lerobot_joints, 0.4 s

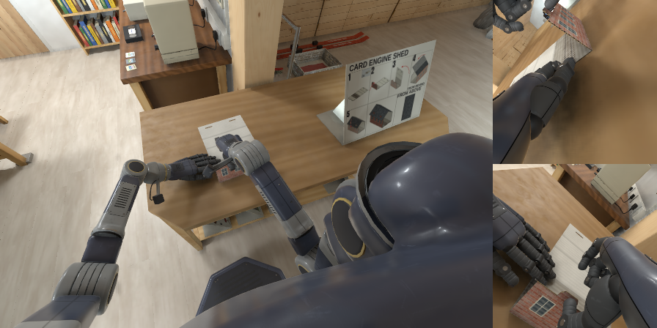R joints 19 1 -30 113 -7 -66 9, 477 -144 875, 18 1 -98, 98 3 18, 28, tips 16 18 106, 16 77 107, 6 44 74, -10 40 66, -22 39 60. L joints 9 37 -42 47 81 -64 -89, 509 -34 758, 2 -30 -95, -2 95 -30, 30, tips 55 -104 74, 27 -143 97, 4 -154 101, -17 -144 98, -39 -122 85. Torso joints 600. Base. Camera 93 -31 1448, 48 -25 -84, -45 -89 0
{"right_j1.pos": 19.2, "right_j2.pos": 0.8, "right_j3.pos": -29.9, "right_j4.pos": 112.6, "right_j5.pos": -6.8, "right_j6.pos": -66.2, "right_j7.pos": 9.2, "right_grip.pos": 29, "right_thumb_x.pos": 16.5, "right_thumb_y.pos": 17.6, "right_thumb_z.pos": 106.3, "right_index_x.pos": 16.1, "right_index_y.pos": 76.9, "right_index_z.pos": 107.2, "right_middle_x.pos": 6.1, "right_middle_y.pos": 43.7, "right_middle_z.pos": 74.4, "right_ring_x.pos": -9.9, "right_ring_y.pos": 39.9, "right_ring_z.pos": 65.8, "right_little_x.pos": -21.6, "right_little_y.pos": 39.2, "right_little_z.pos": 59.8, "left_j1.pos": 9.2, "left_j2.pos": 36.9, "left_j3.pos": -42.5, "left_j4.pos": 46.8, "left_j5.pos": 80.9, "left_j6.pos": -63.9, "left_j7.pos": -88.5, "left_grip.pos": 31, "left_thumb_x.pos": 55.4, "left_thumb_y.pos": -103.7, "left_thumb_z.pos": 74.0, "left_index_x.pos": 27.4, "left_index_y.pos": -142.9, "left_index_z.pos": 97.0, "left_middle_x.pos": 4.3, "left_middle_y.pos": -153.7, "left_middle_z.pos": 101.4, "left_ring_x.pos": -17.3, "left_ring_y.pos": -144.1, "left_ring_z.pos": 98.1, "left_little_x.pos": -39.4, "left_little_y.pos": -122.3, "left_little_z.pos": 85.4, "t1.pos": 600.2, "forward.pos": 0.0, "left.pos": 0.0, "turn_left.pos": 0.0}

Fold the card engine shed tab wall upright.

{"right_j1.pos": 18.6, "right_j2.pos": -1.7, "right_j3.pos": -29.9, "right_j4.pos": 119.6, "right_j5.pos": -8.4, "right_j6.pos": -68.0, "right_j7.pos": 8.8, "right_grip.pos": 29, "right_thumb_x.pos": 16.5, "right_thumb_y.pos": 17.3, "right_thumb_z.pos": 105.9, "right_index_x.pos": 15.6, "right_index_y.pos": 77.0, "right_index_z.pos": 107.2, "right_middle_x.pos": 6.1, "right_middle_y.pos": 43.7, "right_middle_z.pos": 74.5, "right_ring_x.pos": -10.2, "right_ring_y.pos": 40.2, "right_ring_z.pos": 65.7, "right_little_x.pos": -21.4, "right_little_y.pos": 39.3, "right_little_z.pos": 59.9, "left_j1.pos": 9.4, "left_j2.pos": 38.8, "left_j3.pos": -44.9, "left_j4.pos": 50.3, "left_j5.pos": 75.2, "left_j6.pos": -66.1, "left_j7.pos": -80.4, "left_grip.pos": 13, "left_thumb_x.pos": 55.4, "left_thumb_y.pos": -103.7, "left_thumb_z.pos": 73.9, "left_index_x.pos": 30.5, "left_index_y.pos": -134.0, "left_index_z.pos": 105.7, "left_middle_x.pos": 7.4, "left_middle_y.pos": -128.2, "left_middle_z.pos": 121.8, "left_ring_x.pos": -16.5, "left_ring_y.pos": -138.7, "left_ring_z.pos": 104.7, "left_little_x.pos": -39.5, "left_little_y.pos": -122.0, "left_little_z.pos": 85.8, "t1.pos": 599.4, "forward.pos": -0.1, "left.pos": 0.0, "turn_left.pos": 0.0}
